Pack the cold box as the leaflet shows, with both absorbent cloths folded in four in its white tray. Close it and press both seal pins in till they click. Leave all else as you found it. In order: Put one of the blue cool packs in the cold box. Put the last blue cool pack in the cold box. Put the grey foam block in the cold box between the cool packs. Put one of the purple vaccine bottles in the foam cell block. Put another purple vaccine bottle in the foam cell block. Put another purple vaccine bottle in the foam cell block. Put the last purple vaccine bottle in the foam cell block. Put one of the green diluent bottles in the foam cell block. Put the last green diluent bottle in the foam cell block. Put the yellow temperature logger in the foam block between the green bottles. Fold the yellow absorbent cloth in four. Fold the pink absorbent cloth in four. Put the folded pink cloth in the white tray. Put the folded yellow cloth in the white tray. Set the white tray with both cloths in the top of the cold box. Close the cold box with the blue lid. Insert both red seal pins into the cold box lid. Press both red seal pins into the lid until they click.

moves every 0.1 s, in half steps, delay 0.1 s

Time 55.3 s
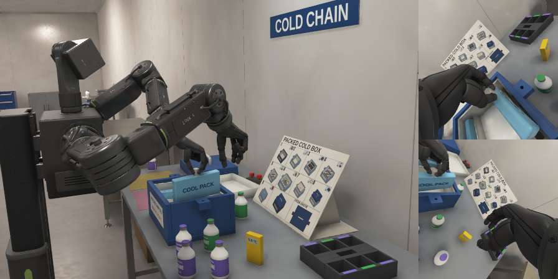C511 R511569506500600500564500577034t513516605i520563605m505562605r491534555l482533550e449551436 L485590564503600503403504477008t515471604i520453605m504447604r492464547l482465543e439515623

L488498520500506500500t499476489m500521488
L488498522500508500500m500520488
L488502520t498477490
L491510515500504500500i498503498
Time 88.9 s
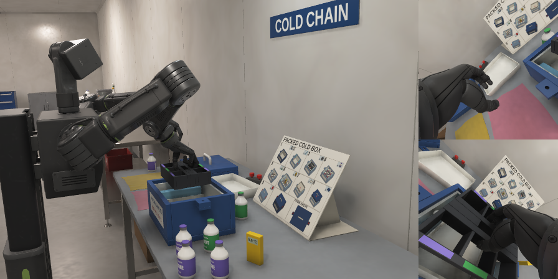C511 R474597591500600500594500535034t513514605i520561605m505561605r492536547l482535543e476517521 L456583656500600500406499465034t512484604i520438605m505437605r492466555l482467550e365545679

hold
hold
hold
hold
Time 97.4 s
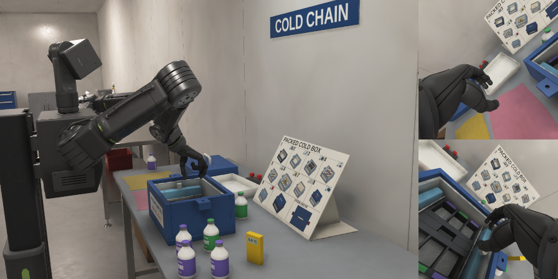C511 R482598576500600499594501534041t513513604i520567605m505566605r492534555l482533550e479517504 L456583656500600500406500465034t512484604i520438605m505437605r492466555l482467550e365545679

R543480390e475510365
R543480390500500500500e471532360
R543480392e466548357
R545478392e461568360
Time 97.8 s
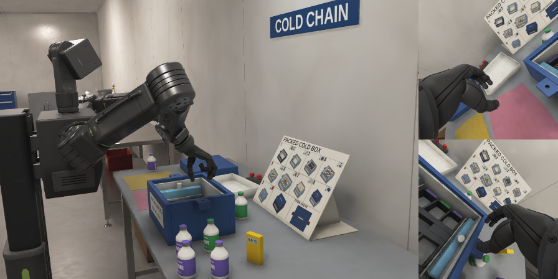C511 R490595558500600499594500534043t513511604i520568605m505567605r492534556l482533550e475519481 L456583656500600500406500465034t512484604i520438605m505437605r492466555l482467550e364545679

R543480392500500500500e452578367
R543480392e442576377
R543480392e436578388
R543478392e433582402
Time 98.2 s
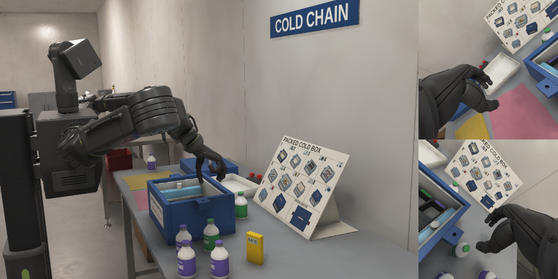C511 R498591538500600500594500535043t513511604i520568605m505567605r492534556l482533550e465534453 L456583656500600500406500465034t512484604i520438605m505437605r492466555l482467550e365545679

R542480394500500500500e434578420
R537482409
R527488430
R516492458
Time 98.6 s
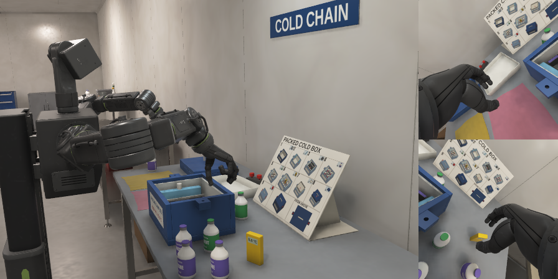C511 R505588523499600501594500535043t513511604i520568605m505567605r492534556l482533550e456544443 L456583656500600500406500465034t512484604i520438605m505437605r492466555l482467550e365545679

hold
hold
R498498498
hold
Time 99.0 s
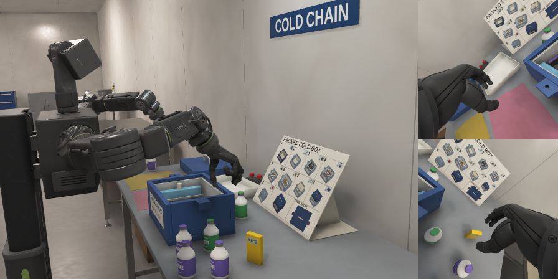C511 R507587518499600500594500535043t513511604i520568605m505567605r492534556l482533550e453547440 L456583656500600500406500465034t512484604i520438605m505437605r492466555l482467550e365545679

hold
B499503500
B494513500
B488526499
B483538499
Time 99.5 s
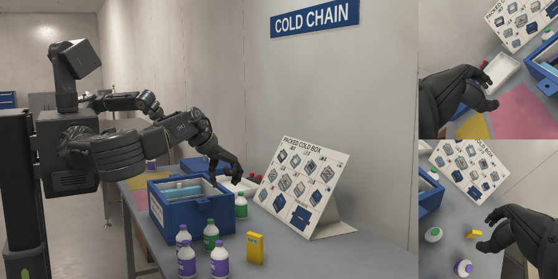C511 R506588518499600501594501535043t513511604i520568605m505567605r492534556l482533550e451548442 L455583657499600500406499465034t512484604i520438605m505437605r492466555l482467550e363545680

B479548499
B476553499
B475554499
B476551499
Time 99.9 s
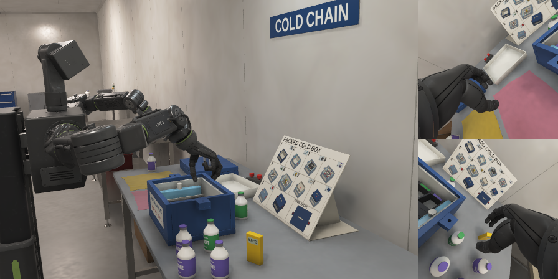C511 R490587534500600500594500534043t513511604i520568605m505567605r492534556l482533550e436547457 L440583673500600500406500465034t512484604i520438605m505437605r492466555l482467550e348545695

B480545499
B485535499
B490522500
B495509500
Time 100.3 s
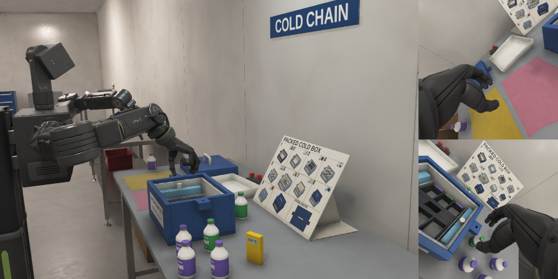C511 R475587549500600500594500534043t513511604i520568605m505567605r492534556l482533550e421547471 L425583688500600499406500466034t512484604i520438605m505437605r492466555l482467550e334545710

hold
hold
hold
hold
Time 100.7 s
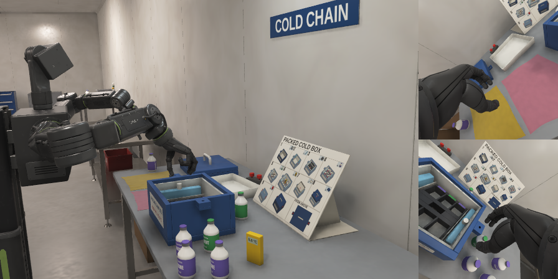C511 R474587549499600500594500534043t513511604i520568605m505567605r492534556l482533550e419548473 L424583688499600500406500466034t512484604i520438605m505437605r492466555l482467550e333544712

hold
hold
hold
R499500494t500501500i500499500
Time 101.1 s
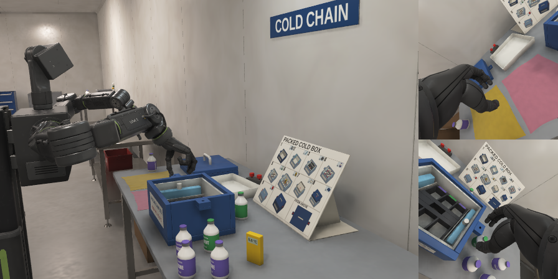C511 R473587550500600500594500534043t513511604i520568605m505567605r492534556l482533550e419547473 L423583689500600500406500466034t512484604i520438605m505437605r492466555l482467550e332545712

R499502484t500503500
R499504471t500508499i500496500m500497500r500500499l500500499
R501510449t500501500i500500501m500500501
R503514429500498500500t500507499i500496500m500496500
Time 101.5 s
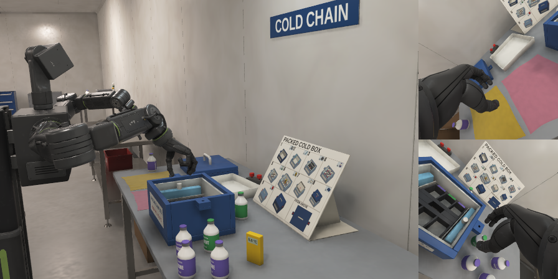C511 R474587548500600500594500534040t513514604i520566605m505567605r492534556l482533550e418549472 L424583689500600500406500466034t512484604i520438605m505437605r492466555l482467550e332545712

R503518417t500498500i500499500m500499500
R504520415r500500501l500500501
R502528423500498498500e443548479
R502538435
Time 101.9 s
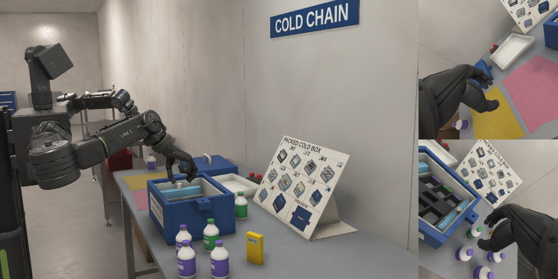C511 R475590536499600501594500535035t513516604i520564605m505565605r492534555l482533550e409559467 L423583689500600500406500466034t512484604i520438605m505437605r492466555l482467550e332545712

R502556458
R500570478498500500500
R500580492
R498584498
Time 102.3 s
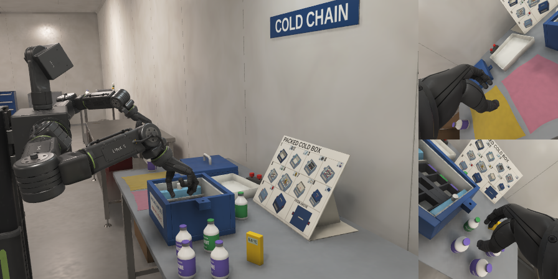C511 R475599527500600501593500536037t513514604i520564605m505565605r492534556l482533550e402564465 L423583689500600500406500466034t512484604i520438605m505437605r492466555l482467550e332545712

R498572500
R496556499
R496534499
hold
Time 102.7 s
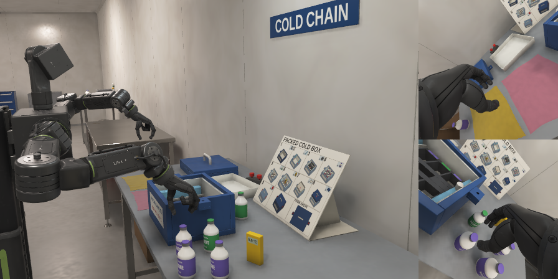C511 R475611527500600500593500536037t513514604i520564605m505565605r492534556l482533550e401564465 L424583689500600500406500466034t512484604i520438605m505437605r492466555l482467550e332545712

hold
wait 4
R498498502
hold
hold
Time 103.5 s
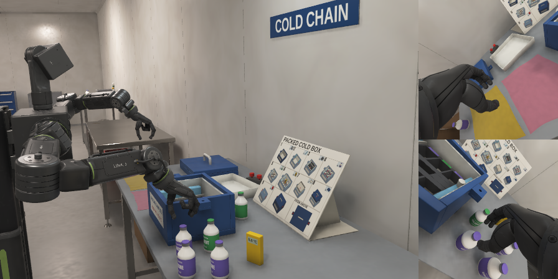C511 R475613527500600500594500535037t513514604i520564605m505565605r492534556l482533550e401564465 L423583689500600500406500466034t512484604i520438605m505437605r492466555l482467550e332545712

hold
R498502500
R498508500
R498518500e506490501
R498524500e506488501
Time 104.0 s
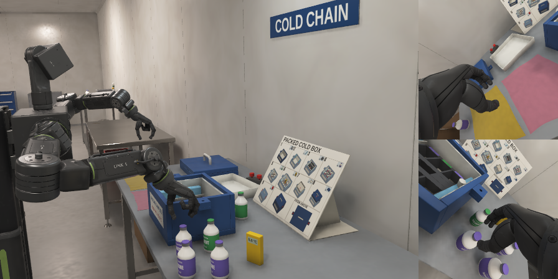C511 R475614527500600500593500536037t513514604i520564605m505565605r492534556l482533550e401564465 L423583689500600500406500466034t512484604i520438605m505437605r492466555l482467550e332545712

R496528501
R496528499
R496526499
R498524500
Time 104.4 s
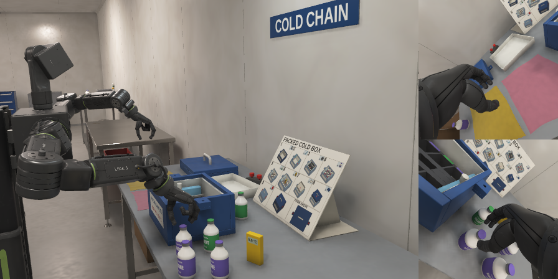C511 R475619527500600500594500535037t513514604i520564605m505565605r492534556l482533550e402563465 L423583689500600500406500466034t512484604i520438605m505437605r492466555l482467550e332545712

R498520500
R498514500
R498508500
hold
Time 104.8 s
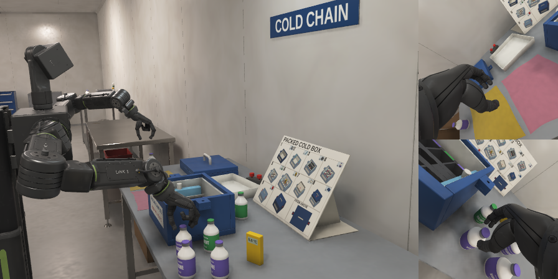C511 R475622527500600500593500536037t513514604i520564605m505565605r492534556l482533550e403562465 L424583689500600500406500466034t512484604i520438605m505437605r492466555l482467550e332545712

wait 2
Rt500502500i500498500m500498500
Rt500504500i500495500m500495500
hold
Rt500504500i500496500m500495500
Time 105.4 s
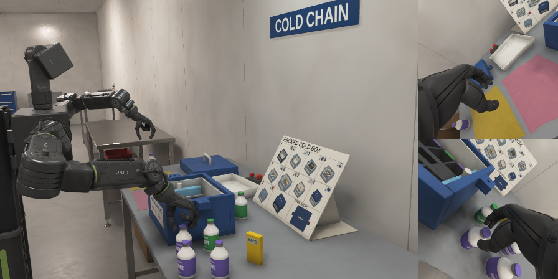C511 R475623527500600500593500535032t513517604i520561605m505562605r492534556l482533550e403562465 L423583689500600500406500466034t512484604i520438605m505437605r492466555l482467550e332545712

Ri500496500m500495500
Rt500503500i500496500m500495500
Rt500503500i500496500m500495500
Ri500495500m500495500
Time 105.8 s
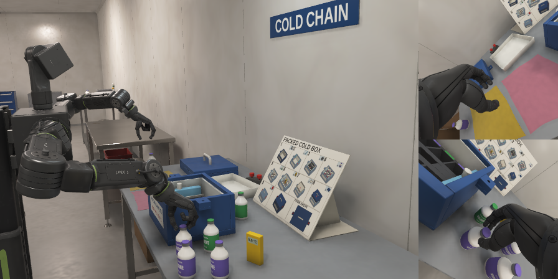C511 R475623527500600500593500535023t513520604i520556605m505556605r492534556l482533550e403562465 L423583689500600500406500466034t512484604i520438605m505437605r492466555l482467550e332545712

Rt500503500i500496500m500495500
Rt500503500i500495500m500495500
Rt500499500i500495500m500501500
Ri500495500
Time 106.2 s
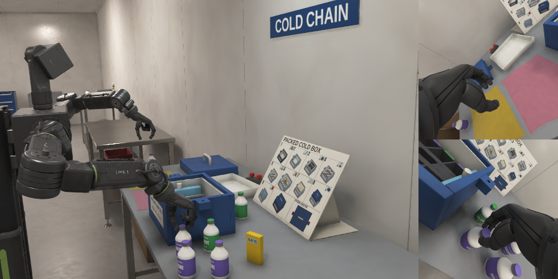C511 R475622527500600500593500536018t513522604i520552605m506552606r492534556l482533550e403562465 L423583689500600500406500466034t512484604i520438605m505437605r492466555l482467550e332545712

Rt500504500i500499500m500497499
Rt501512498i499497499m500493498r500500498l501500498
Rt501513497
Rt501509497i499497498r500500497
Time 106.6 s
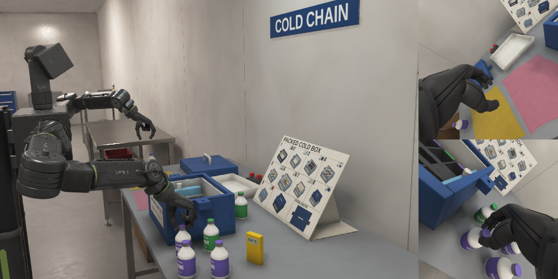C511 R475623527500600500593500535016t513523604i520550606m506552605r492534555l482533550e403562465 L423583689500600500406500466034t512484604i520438605m505437605r492466555l482467550e332545712

Rt501510497i499496498l501500498
Rt501512497i499494498m499493497r500500498
Rt500512497i499495498r500500498l500500498
Rr500500498l500500498
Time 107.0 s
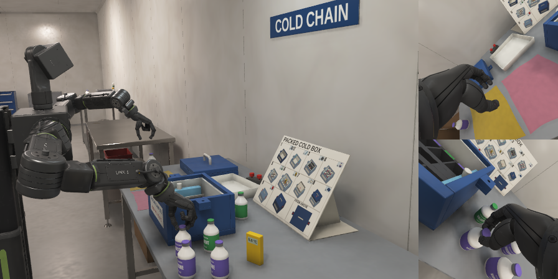C511 R475623527500600500593500535015t513523604i520550605m506552605r492534552l483533547e403562465 L424583689500600500406500466034t512484604i520438605m505437605r492466555l482467550e332545712

Rr500500498
R498496500
R498490500r500500498l500500498
R498478500
R498462500
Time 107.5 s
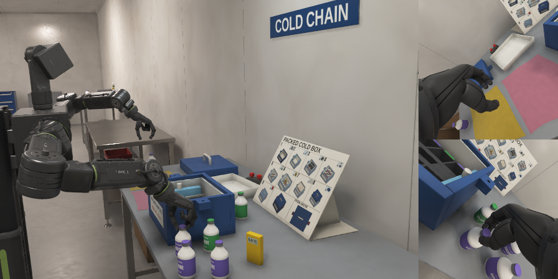C511 R475622527500600500593500535015t513523604i519550605m505552605r492534550l482533545e403562465 L424583689500600500406500466034t512484604i520438605m505437605r492466555l482467550e332545712

R498442500r500501498l500501499
R498422500t500512497m500492497
R498406500t500514496i499494498
R498398500t500516495m500491496r499501499l500501499
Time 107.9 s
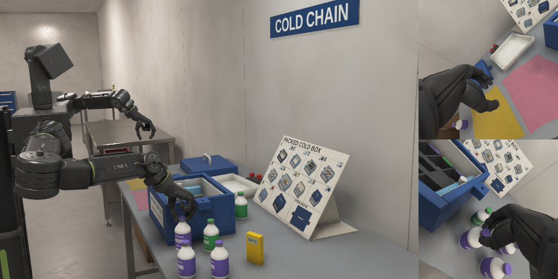C511 R475614527500600500594500535015t513523604i519550605m505552605r492534548l482534544e401563464 L424583689500600500406500466034t512484604i520438605m505437605r492466555l482467550e332545712

R498396502t501517495i499493498m499490496
R498396502t501517495
R502402511r500501499
R506410523
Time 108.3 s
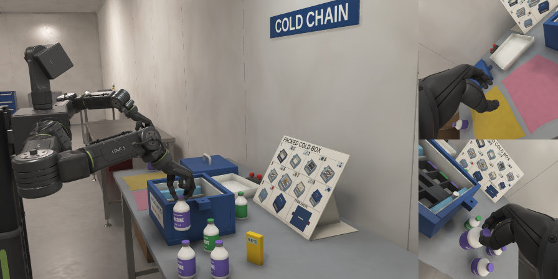C511 R475597528500600500594500535014t513524604i519550605m505551605r491535547l482535543e401562464 L423583689500600500406500466034t512484604i520438605m505437605r492466555l482467550e332545712

R512426543
R517446560
R521466573
R523482582
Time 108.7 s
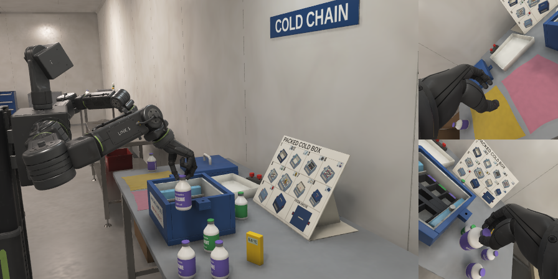C511 R477584533500600500593500535014t513524604i519550605m505551606r492536547l482535543e409557467 L423583689500600500406500466034t512484604i520438605m505437605r492466555l482467550e332545712

R526492586
R526498590
R526498590
R526498590
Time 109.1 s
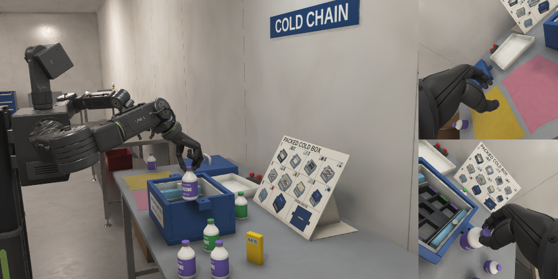C511 R482582547500600500594500535014t513524604i519550605m505551606r492536547l482535543e422550474 L424583689500600500406500466034t512484604i520438605m505437605r492466555l482467550e332545712

R526498590
R526498590e564462571
R526498590e560466572
R526498588
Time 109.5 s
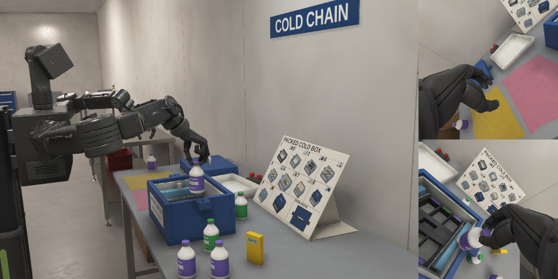C511 R486582563499600500594501535014t513524604i519550605m505551606r492536547l482535543e433544485 L424583689500600500406500466034t512484604i520438605m505437605r492466555l482467550e332545712

R524500580
R520504567
R515506552t500516495i499494498m500490495
R509506536
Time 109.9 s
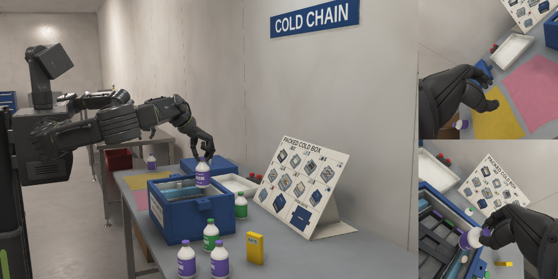C511 R491583576500600500594501535014t513524604i519550605m505551606r492536547l482535543e442540497 L424583689500600500406500466034t512484604i520438605m505437605r492466555l482467550e332545712

R506504523
hold
hold
hold
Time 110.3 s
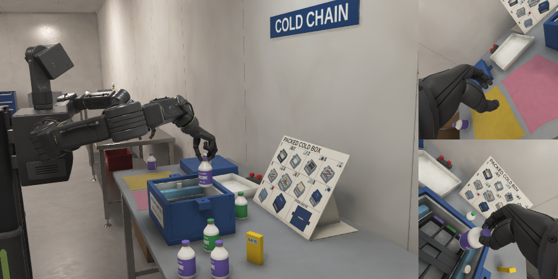C511 R492584582500600500594500535014t513524604i519550605m505551605r492536547l482535543e445540501 L423583689500600500406500466034t512484604i520438605m505437605r492466555l482467550e332545712

hold
hold
hold
R499498496
hold
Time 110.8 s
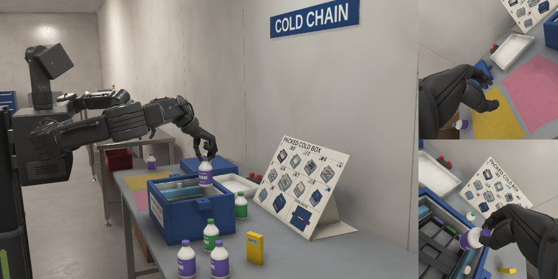C511 R492584582500600500593500535014t513524604i519550605m505551605r492536547l482535543e445540501 L423583689500600500406500466034t512484604i520438605m505437605r492466555l482467550e332545712

hold
hold
hold
R496508497
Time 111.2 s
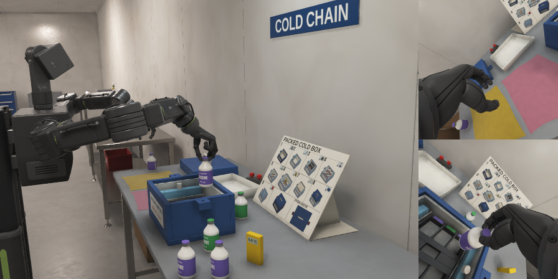C511 R493584581500600500593500535014t513524604i519550605m505551605r492536547l482535543e444540501 L423583689500600500406500466034t512484604i520438605m505437605r492466555l482467550e332545712

R498522498
R498540498
R498554498
R499560496e506520503
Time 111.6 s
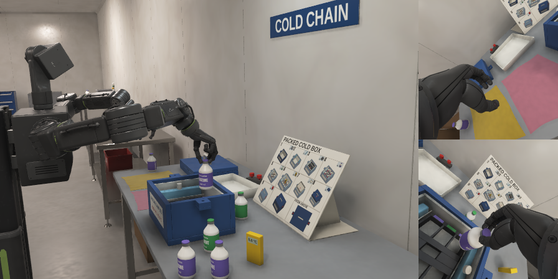C511 R493588581500600500594500535014t513524604i519550605m505551605r492536547l482535543e445542501 L423583689500600500406500466034t512484604i520438605m505437605r492466555l482467550e332545712

R498560498e506518503
R498558498e506520503
R498554498e506522503
R498546498e505518505
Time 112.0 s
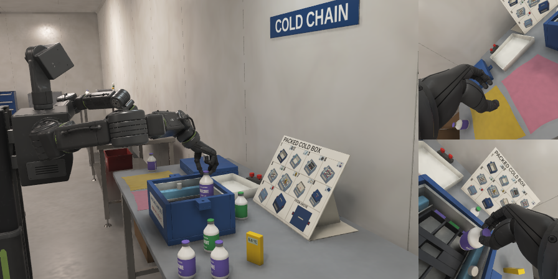C511 R493597581500600500594500535014t513524604i519550605m505551605r492536547l482535543e445545501 L423583689500600500406500466034t512484604i520438605m505437605r492466555l482467550e332545712

R498534500
R498522500
hold
hold
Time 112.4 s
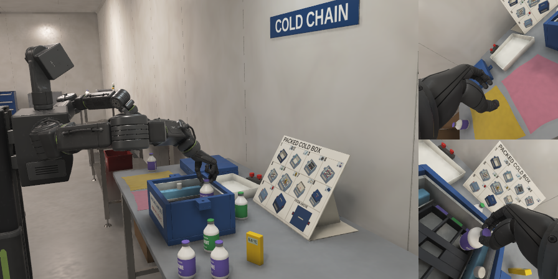C511 R493604581500600500593500536014t513524604i519550605m505551605r492536547l482535543e446547501 L423583689500600500406500466034t512484604i520438605m505437605r492466555l482467550e332545712

Rt499516495m499489495
hold
hold
R498500498
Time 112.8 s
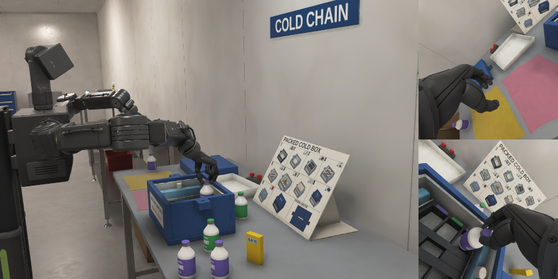C511 R493605581500600500593500536014t512524604i519549605m504551605r492536547l482535543e446547501 L423583689500600500406500466034t512484604i520438605m505437605r492466555l482467550e332545712

R498502498
R498508498
R496512497
R496516499
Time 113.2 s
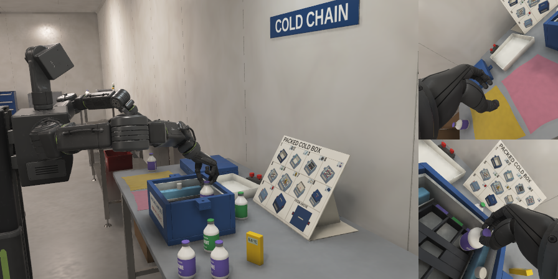C511 R493605581500600500593500536014t512524604i519549605m504551605r492536547l482535543e446548501 L423583689500600500406500466034t512484604i520438605m505437605r492466555l482467550e332545712

R498520500
R498524500
R498530498
R498532498
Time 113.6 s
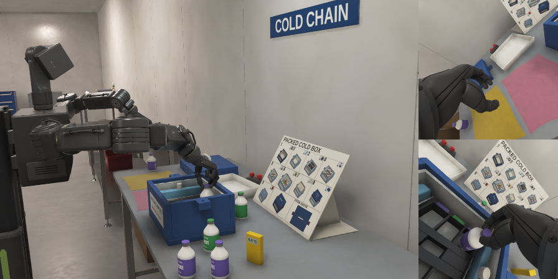C511 R493609581500600500594500535014t512524604i519549605m504551605r492536547l482535543e447550502 L423583689500600500406500466034t512484604i520438605m505437605r492466555l482467550e332545712

R498534498
R498530500
R498526500
R498518500
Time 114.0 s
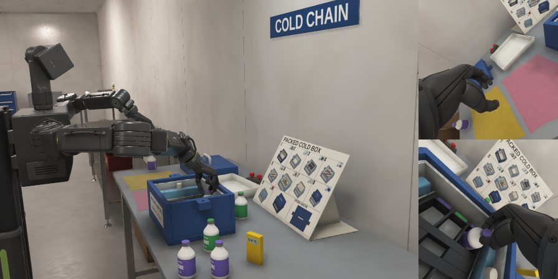C511 R493614581500600500594500535014t512524604i519549605m504551605r492536547l482535543e447552502 L423583689500600500406500466034t512484604i520438605m505437605r492466555l482467550e332545712

R498510498
hold
hold
hold
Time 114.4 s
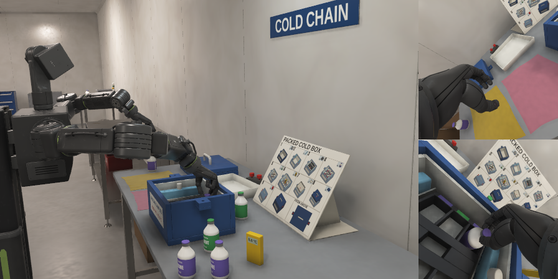C511 R493617581500600500593500536014t512524604i519549605m504551605r492536547l482535543e447553503 L423583689500600500406500466034t512484604i520438605m505437605r492466555l482467550e332545712

R498500500t499512497i500496499m500491496
Rt500504499i500499500m500497499
Rt500499500i500501500m500501500
Rt500499500i500502500
R498500498t500499500i500502500m500502500
Rt500498500i500503500m500502500
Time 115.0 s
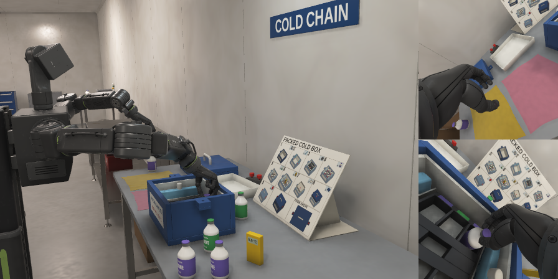C511 R493617581500600500593500535017t512522604i520551605m504553606r492536547l482535543e447553503 L423583689500600500406500466034t512484604i520438605m505437605r492466555l482467550e332545712

Rt500495500i500507500m500508500r500499501l500500501
Rt500494500i500508500r500498503l501498502
Rt500496500i500507500m501505500r500499505l500499503
Rt501500500r500499504l501498504
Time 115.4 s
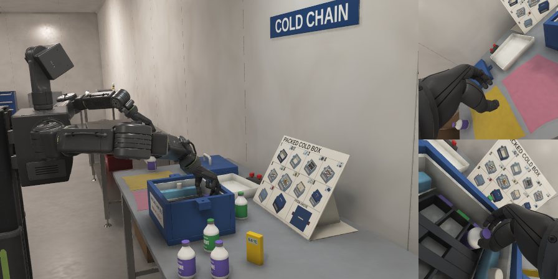C511 R493617581500600500593500535030t512516604i520559605m504560606r492534549l482533544e447553503 L423583689500600500406500466034t512484604i520438605m505437605r492466555l482467550e332545712

Rl500499505
Rt500502500r500501503
Rt500501500r500501503
Rr500500503
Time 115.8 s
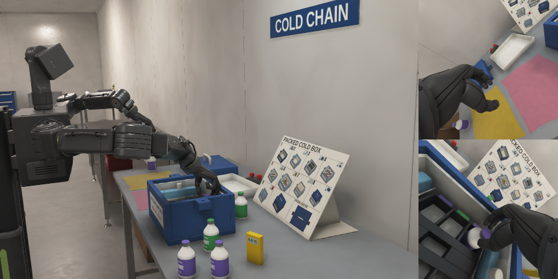C511 R493617581500600500593500535030t513518604i520560605m505560606r492534553l482532549e447553503 L423583689500600500406500466034t512484604i520438605m505437605r492466555l482467550e332545712

hold
hold
R498492500
R498484498
R498468498
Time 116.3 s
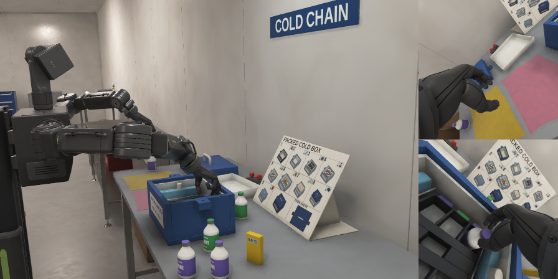C511 R493617581500600500593500535030t513518604i520560605m505560606r492534555l482532549e447553503 L423583689500600500406500466034t512484604i520438605m505437605r492466555l482467550e332545712

R498456498t500497500i500503500m500503499l500500501e496474497
R497440493t500496500i500504500m500504499
R495432485m500504500
R491434462
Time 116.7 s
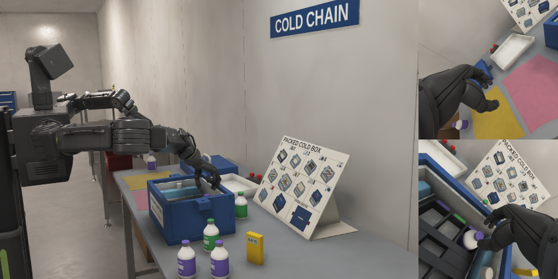C511 R493609581500600500593500535035t513515604i520563605m505563605r492534555l482532550e447550502 L423583689500600500406500466034t512484604i520438605m505437605r492466555l482467550e332545712

R488446437
R484466412
R481482395
R481494386
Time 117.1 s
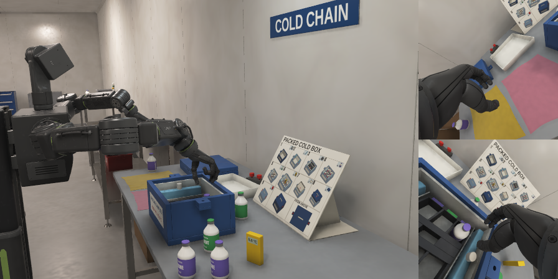C511 R491601570500600500594500535037t513514604i520564605m505565605r492534555l482532550e441548493 L423583689500600500406500466034t512484604i520438605m505437605r492466555l482467550e332545712

R479498384
R479500384
R477500384
R477500382
